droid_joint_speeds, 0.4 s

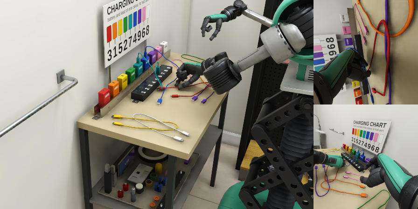R joints 4 39 15 95 100 -73 -37, 460 -303 163, 6 62 -78, 79 45 42, 14, tips 15 27 124, 15 67 126, 6 44 74, -10 40 66, -22 39 60. L joints 52 10 -92 86 -12 -79 33, 489 -36 16, 51 56 -65, -74 67 0, 6, tips 15 -31 124, 15 -62 125, 7 -44 74, -10 -40 66, -21 -39 60. Torso joints 308. Base. Camera 1 1328 744, 34 -80 -50, -91 -42 4

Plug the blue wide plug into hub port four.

[0.00, 0.00, 0.00, 0.00, 0.00, 0.00, 0.00, 0.86, 0.000, 0.000, 0.000, 0.000, 0.000, 0.000, 0.000, 0.000, 0.000, 0.000, 0.000, 0.000, 0.000, 0.000, 0.000, -0.01, 0.00, -0.01, -0.01, -0.02, 0.01, 0.02, 0.93, 0.000, 0.000, 0.000, 0.000, 0.000, 0.000, 0.000, 0.000, 0.000, 0.000, 0.000, 0.000, 0.000, 0.000, 0.000, 0.000, 0.000, 0.000, 0.000]
